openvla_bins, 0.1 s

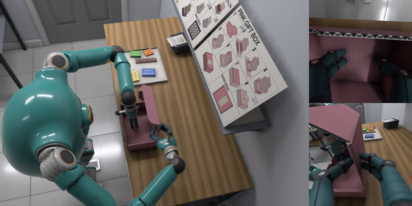R 24 119 1245, -30 -61 73, 95 -14 27, 13, tips 0 -24 144, 12 6 145, -12 7 145. L -118 94 1426, 3 50 86, -21 -84 50, 57, tips 0 37 145, 12 -39 146, -12 -37 146. Base. Camera 2120, 7 -51 -86

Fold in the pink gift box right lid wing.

128 133 125 130 123 120 77 128 122 129 128 137 128 128 136 128 128 128 128 128 128 128 117 128 128 128 128 128 128 128 128 128 128 128 128
